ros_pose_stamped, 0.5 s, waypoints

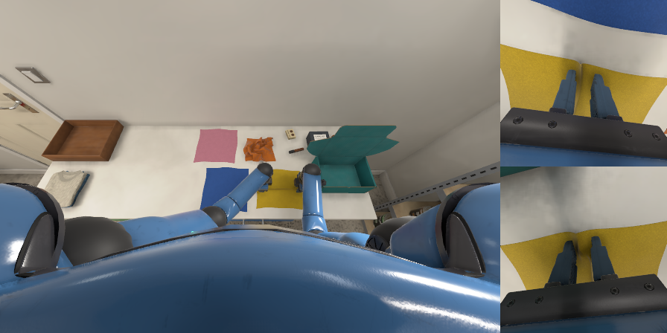R 416 -277 13, 0 0 -100, -100 1 0, 24. L 418 -66 13, 0 0 -100, 100 -1 0, 24. Base. Head 0 63. Camera 93 0 916, 46 0 -89, 0 -100 0
right_pose: {position: {x: 0.4156, y: -0.2771, z: 0.0134}, orientation: {x: 0.702, y: -0.712, z: 0.002, w: 0.000}}
right_gripper: {position: 0.0244}
left_pose: {position: {x: 0.4184, y: -0.0664, z: 0.0133}, orientation: {x: 0.711, y: 0.703, z: -0.001, w: 0.000}}
left_gripper: {position: 0.0243}
base: {forward: 0.0000, left: 0.0000, turn_left: 0.000}
head: {pan: 0.000, tilt: 1.098}

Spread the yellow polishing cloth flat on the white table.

right_pose: {position: {x: 0.4158, y: -0.2772, z: 0.0121}, orientation: {x: 0.702, y: -0.712, z: 0.001, w: 0.000}}
right_gripper: {position: 0.0194}
left_pose: {position: {x: 0.4175, y: -0.0665, z: 0.0120}, orientation: {x: 0.711, y: 0.703, z: 0.000, w: 0.000}}
left_gripper: {position: 0.0193}
base: {forward: 0.0000, left: -0.0001, turn_left: 0.000}
